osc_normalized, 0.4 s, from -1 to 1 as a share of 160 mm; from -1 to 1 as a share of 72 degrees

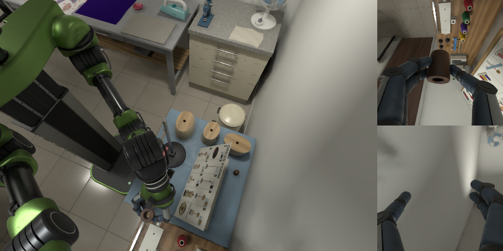R 830 -252 1651, 51 84 -20, -86 51 -6, 104, tips 0 -61 146, 12 60 147, -12 60 147. L 594 -205 1310, -12 -51 -85, 99 -16 -4, 27, tips 0 22 144, 12 -22 146, -12 -23 146. Base. Camera 695 -162 1921, -16 39 -91, 92 39 1

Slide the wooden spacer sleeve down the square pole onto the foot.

[-0.003, -0.004, 0.000, 0.000, 0.000, 0.000, -0.65, 0.000, 0.000, 0.000, 0.000, 0.000, 0.000, 0.000, 0.000, 0.000, -0.002, -0.003, 0.000, 0.000, 0.000, 0.000, 0.80, 0.000, 0.000, 0.000, 0.000, 0.000, 0.000, 0.000, 0.000, 0.000, -0.212, 0.650, 0.000]
